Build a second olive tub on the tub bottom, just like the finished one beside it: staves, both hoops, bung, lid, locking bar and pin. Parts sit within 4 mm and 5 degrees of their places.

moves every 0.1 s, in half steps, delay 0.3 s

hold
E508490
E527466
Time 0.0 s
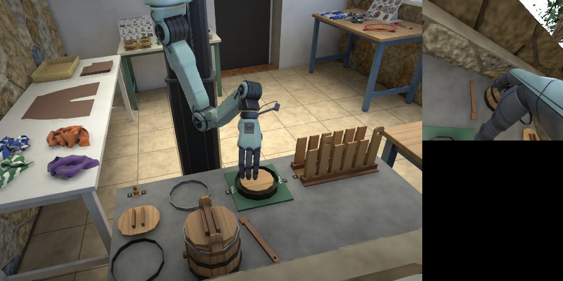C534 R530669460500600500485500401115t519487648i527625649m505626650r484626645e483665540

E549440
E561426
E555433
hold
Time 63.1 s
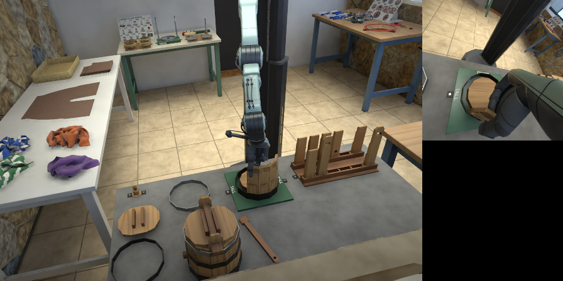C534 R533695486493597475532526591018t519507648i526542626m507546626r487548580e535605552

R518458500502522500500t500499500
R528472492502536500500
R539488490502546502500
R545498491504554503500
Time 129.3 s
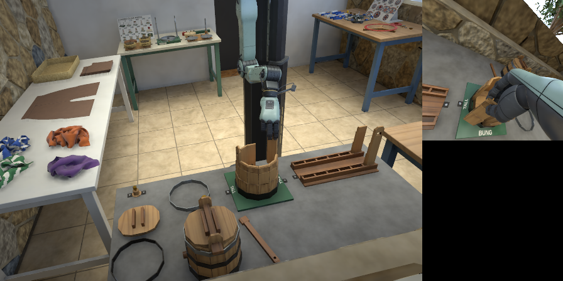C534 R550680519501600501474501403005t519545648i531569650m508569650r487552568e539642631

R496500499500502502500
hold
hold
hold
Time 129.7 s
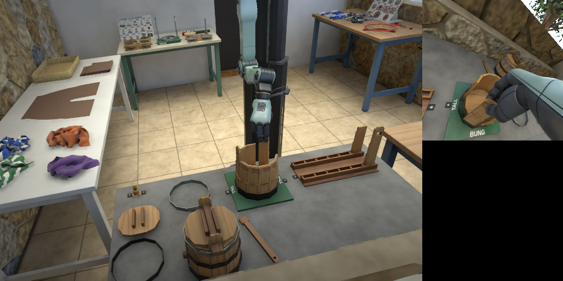C534 R546680518500600501471501404005t519545648i531569650m508569650r487552568e539642630

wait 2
R496500501498500500500
R493502503496500499500
R489506506496498501500
R488510508496498501500
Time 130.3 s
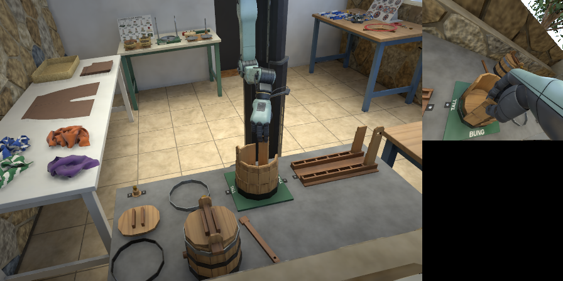C534 R546680518500600500471500404005t519545648i531569650m508569650r487552568e539642631

R491514504496500501500
R493520503
R496526501
R500528500
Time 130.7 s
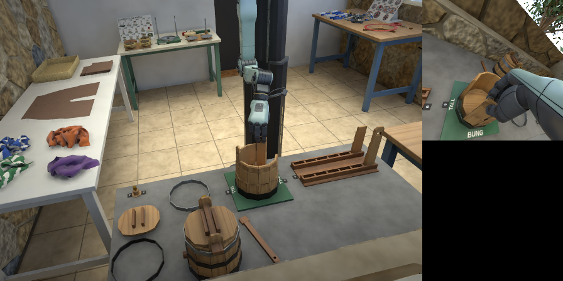C534 R544682519499600497471497404005t519545648i531569650m508569650r487552568e538642634

R500528502
R500524502498500500500t503529487i497484493m499485492
R500518500
R500512500
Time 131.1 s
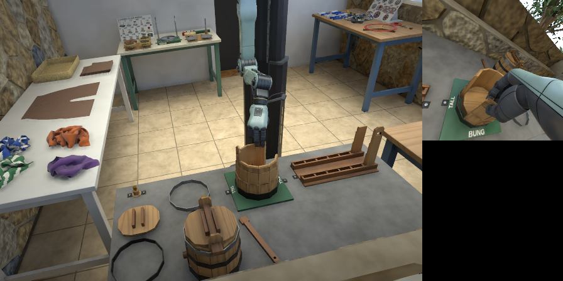C534 R543690519499600497471497404005t519545648i531569650m508569650r487552568e538642636

hold
hold
R500500500
hold
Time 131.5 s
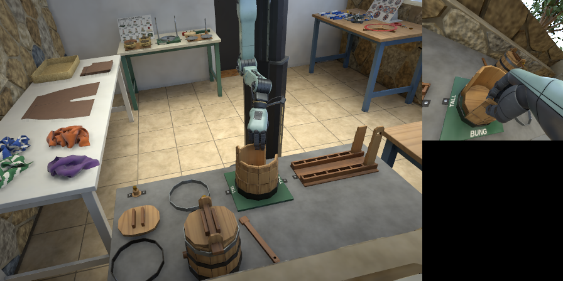C534 R543692519499600496471496404005t519545648i530568650m508568650r487552568e538642636

Rt502522492i498488496m499489495
Rt501508498i499496499m500496499
Rt500499500i500501500m500501500
hold
Rt500500499
Rt500500499i500501500m500501500
Rt500498500i500503500m500503500
Rt500493500i500507499m500507499r500498503
Ri500506500m500506500r500497507
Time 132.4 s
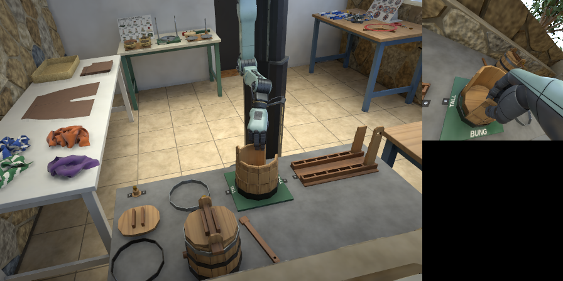C534 R543692519499600496471496404010t519542648i530571650m508571650r487552568e538642636

Rt500496500i500503500r500497508
Rm500501500r500499507
Rr500499505
hold
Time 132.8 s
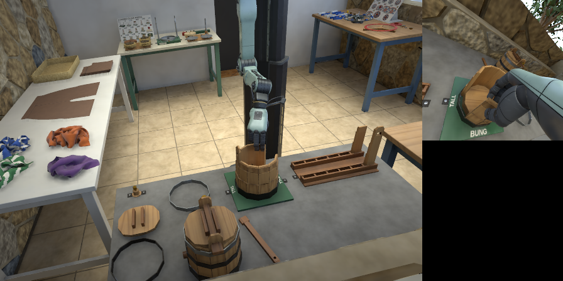C534 R543692519499600496471496404022t519536648i530577650m508577650r487549575e538642637

Rr500500502
hold
R500498500t500497500i500503500m500502500
R500488500m500503500
R502476500
R510462500500498500500
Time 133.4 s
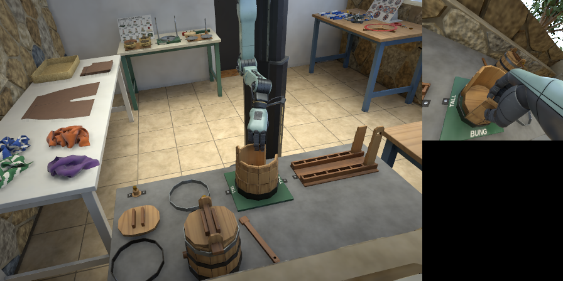C534 R543692519499600496471496404022t519536648i530577650m508577649r487549579e538642637

R520452502
R543458507502494498500
R571470513502490498500
R592482517502488500500
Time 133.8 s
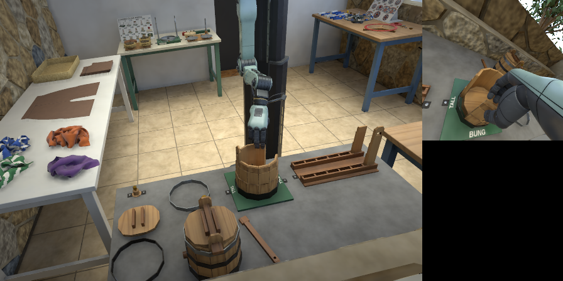C534 R545685519499600496472496404028t519533648i530579650m508580649r487549580e538642636

R606492520502486498500
R612498522503484496500
R614502522502482498500
R614502522502482498500
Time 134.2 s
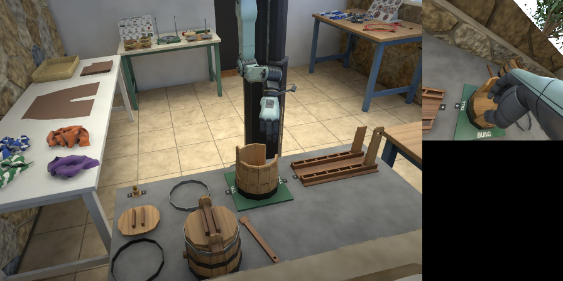C534 R562679522500600497479497402028t519533648i530579650m508580649r487549580e538642634

R614502522503482496500
R615502524503482496500
R613502526502482498500
R613500526502482498500
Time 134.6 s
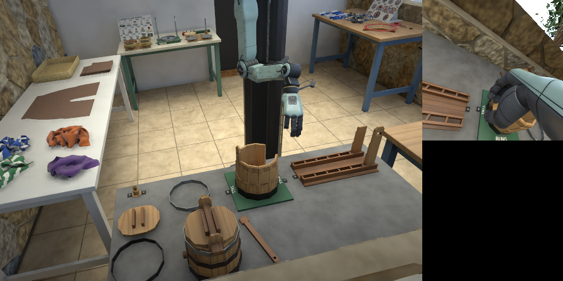C534 R587679527500600498492498400028t519533648i530579650m508580649r487549580e541642629

R615500526502484498500
R615500528502486498500
R615500528502486498500
R615502526502486498500
